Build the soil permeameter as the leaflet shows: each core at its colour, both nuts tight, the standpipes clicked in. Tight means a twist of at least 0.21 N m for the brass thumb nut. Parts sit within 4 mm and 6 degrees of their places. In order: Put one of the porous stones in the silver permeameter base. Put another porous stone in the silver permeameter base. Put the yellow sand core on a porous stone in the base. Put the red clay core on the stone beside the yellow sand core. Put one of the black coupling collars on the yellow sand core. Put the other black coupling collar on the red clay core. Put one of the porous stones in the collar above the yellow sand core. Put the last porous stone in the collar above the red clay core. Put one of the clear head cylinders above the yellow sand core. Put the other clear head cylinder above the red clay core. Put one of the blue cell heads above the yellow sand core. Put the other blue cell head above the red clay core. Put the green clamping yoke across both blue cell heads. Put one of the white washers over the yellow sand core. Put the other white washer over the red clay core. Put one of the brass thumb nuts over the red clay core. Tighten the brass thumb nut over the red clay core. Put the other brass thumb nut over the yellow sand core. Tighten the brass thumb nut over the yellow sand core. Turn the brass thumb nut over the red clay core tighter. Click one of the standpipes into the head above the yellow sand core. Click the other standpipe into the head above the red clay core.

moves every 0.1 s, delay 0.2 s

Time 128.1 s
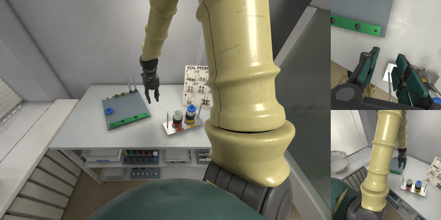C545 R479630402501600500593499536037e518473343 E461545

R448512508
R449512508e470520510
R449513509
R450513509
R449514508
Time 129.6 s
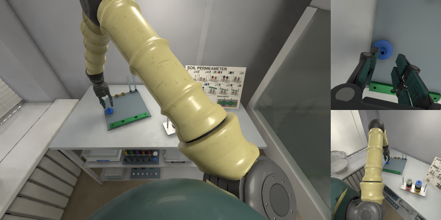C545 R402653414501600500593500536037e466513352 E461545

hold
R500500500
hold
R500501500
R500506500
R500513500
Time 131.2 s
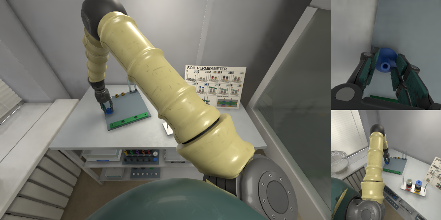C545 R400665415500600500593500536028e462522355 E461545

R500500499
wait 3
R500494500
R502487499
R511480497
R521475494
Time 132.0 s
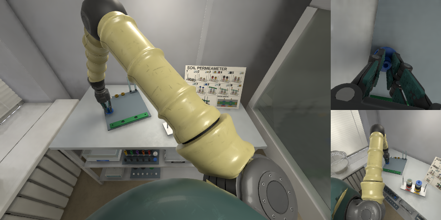C545 R400664414500600500593500536015e462522355 E461545

R532472491
R540472490
R544472489
R544473488
R545475488
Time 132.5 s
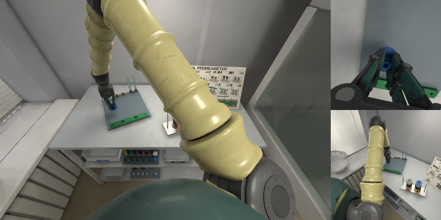C545 R413651411499600501593500536015e472506351 E461545

R546476488
R546476488
R547477488
R548478487
R548479487e538474489
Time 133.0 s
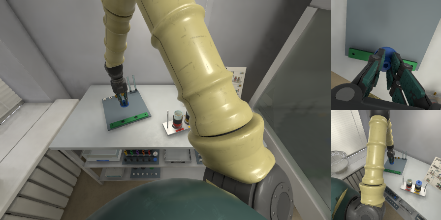C545 R435639405499600501593501536015e489487346 E461545

R548480487
R548481488
R549482488
R549483488
R549484487
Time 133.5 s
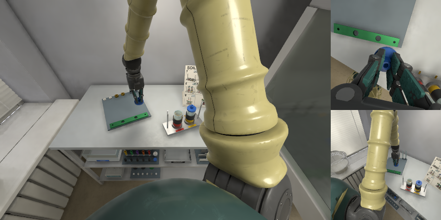C545 R464626398499600500593501536015e509473339 E461545

R549486487
R550488487
R551490487
R551494487
R551500488
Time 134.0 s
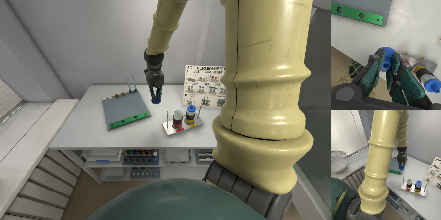C545 R488619392499600500593501536015e530464330 E461545

R547509489
R540518490
R527525493
R515527497
R506522499
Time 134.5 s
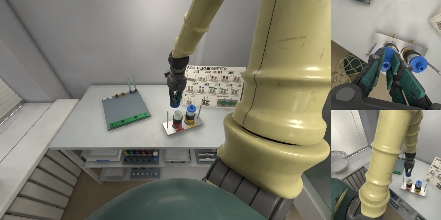C545 R516621384499600500593501536015e545461327 E461545

R502515499
R500508499
R500504499
hold
hold
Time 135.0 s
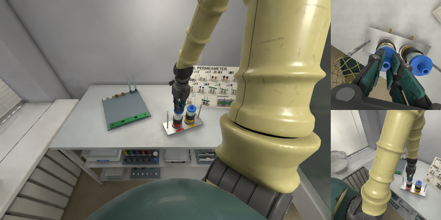C545 R521631383500600500593500536015e543466335 E461545

hold
hold
R499501500
R499503500
R499505500
R500505500
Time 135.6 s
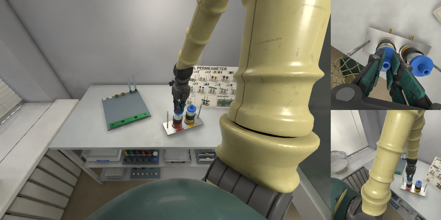C545 R520632383500600500593500536015e543466335 E461545

R500504500
R500504499
R500504499
R500504500
hold
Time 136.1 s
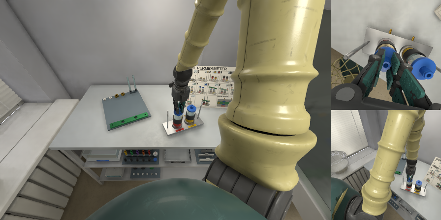C545 R520634383500600500593500536015e541468338 E461545

R499501500500500500515
R499500499500500500513
hold
hold
R500500500
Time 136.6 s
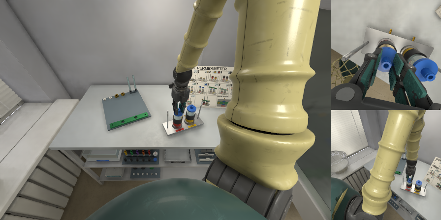C545 R520636384500600500593500536028e541468339 E461545

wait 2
R500492499
R499484499
R494472500500503500500e509487478
R487466501500508500500
R477471503500513500500
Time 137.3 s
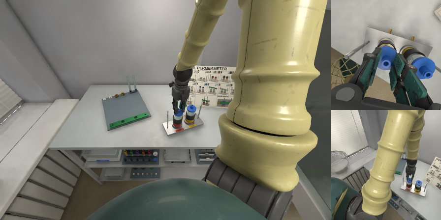C545 R520632383500600500593500536028e542466336 E461545

R469481504500516500524
R464492505499518500500
R463500506500518500500
R464506505500518500500
R464509505500518501500
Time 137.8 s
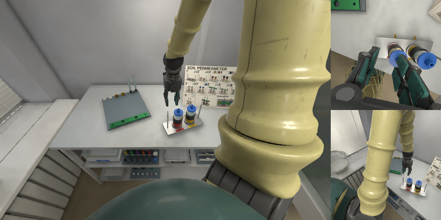C545 R508620385500600500599500512050e534461326 E461545

R464512505500518501500
R465514505500518500500
R466516505500518500500
R466516505500518501500
R467517504500518501500
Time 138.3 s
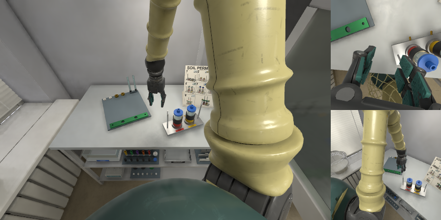C545 R490625388500600500598500481052e511466328 E461545

R469518505500518501500
R468519505501518500500
R468519504501518500500
R468520504500518501500
R470521504500518501500
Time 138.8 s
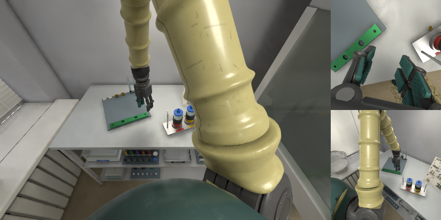C545 R470635391501600500584499446052e490475331 E461545

R471522505500518500500
R470522504500518500500
R470523503501517501500
R472524504501517501500
R476525504500514500500
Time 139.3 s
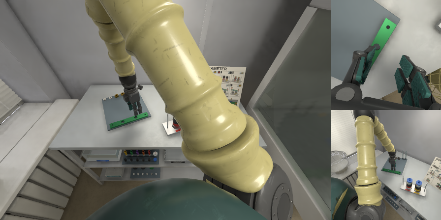C545 R453647393501600499561499421052e471488331 E461545

R479524503500509500500
R486518502501504501500
R493512501
hold
R500501500500500500500
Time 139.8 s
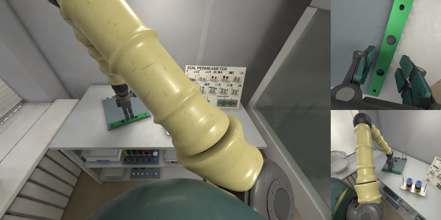C545 R441660395500600500543500410052e458501333 E461545

hold
R500500499
hold
hold
R501505499
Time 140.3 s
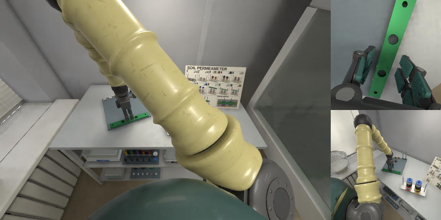C545 R440661395500600500542500409052e458502333 E461545

R501511498
R501516498
R501518499
R500514500
R500508500
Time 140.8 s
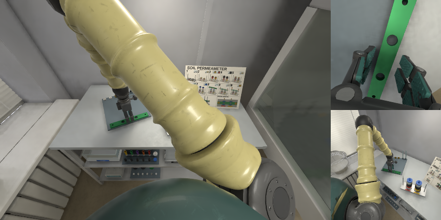C545 R440666395500600500543500410052e457504336 E461545

hold
R500500500
R500500500500500500460
R500500500500500500460
R500499500500500500460
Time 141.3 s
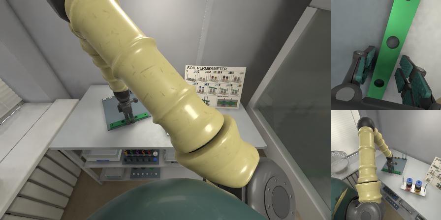C545 R441670395500600500543500410052e457507338 E461545

R500499499500500500490
R500499499500500500490
R500499500500500500490
hold
hold
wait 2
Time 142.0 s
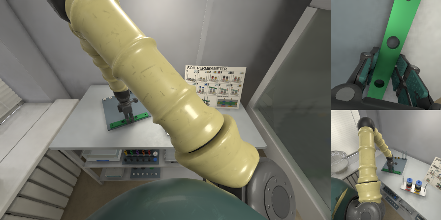C545 R441670395500600500543500410036e457507338 E461545

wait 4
R500498499
hold
hold
hold
R500492500
R502484500
R510472499
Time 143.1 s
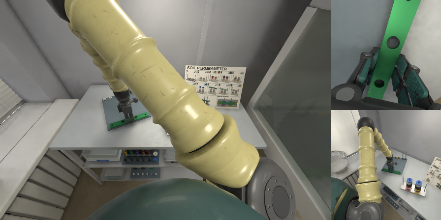C545 R441670394500600500543500410036e457507338 E461545

R521464498
R532462499500501500500
R539466499
R543470500500501500500
R545472500
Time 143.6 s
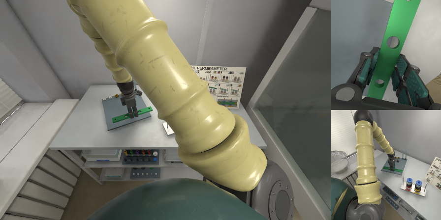C545 R451653394500600500542500409036e464495333 E461545

R547474499499502499500
R548475499
R548477500500501500500
R548478500500501500500
R549479500
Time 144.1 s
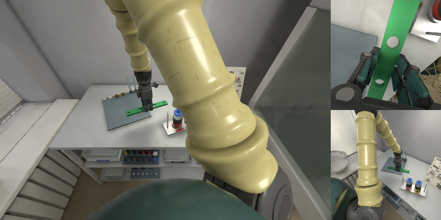C545 R476639394500600500540500408036e481481331 E461545

R550480499500501499500
R550481499500502499500
R550483500e532486497
R550484500e533488498
R548486500500501499500
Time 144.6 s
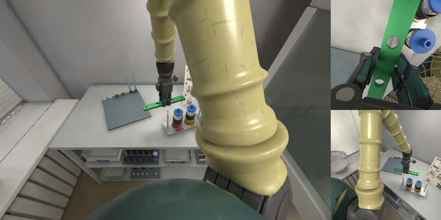C545 R503628394499600500538501407036e500470329 E461545

R541489499
R533492499500501499500
R524496500
R515500501
R508501501
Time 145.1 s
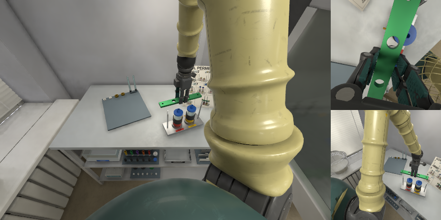C545 R525623394500600500536500407036e516465328 E461545

R503501500
hold
hold
hold
R500499498
R501499496
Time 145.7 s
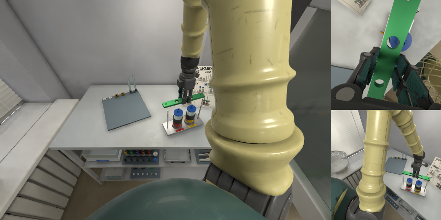C545 R529624394500600500536500407036e518465330 E461545

R501499495
R502500495
R502500495
R502500495
R502499495
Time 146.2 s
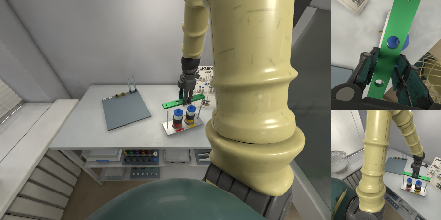C545 R529624392500600500536500407036e519465329 E461545

R501500495
R501500495
R502500494
R502500494
R502501495
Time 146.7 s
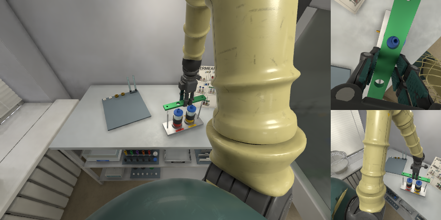C545 R530625390500600500536500407036e520464328 E461545

R501502496
R501502497
R500503498
R500504498
R500504499
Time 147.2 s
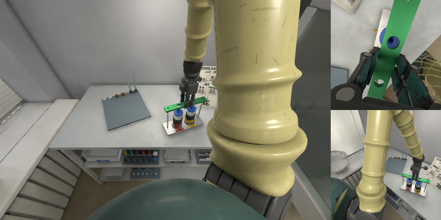C545 R531626388500600500536500407036e521464328 E461545

R500504499
R500504499
R500504499
R500504500
R499504500
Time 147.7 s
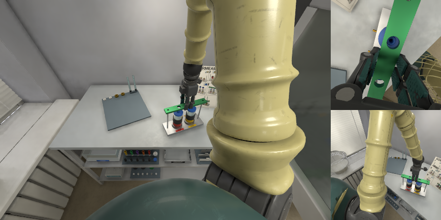C545 R531629387500600500536500407036e521465331 E461545

R499502500
R500500499
R500499499
hold
hold
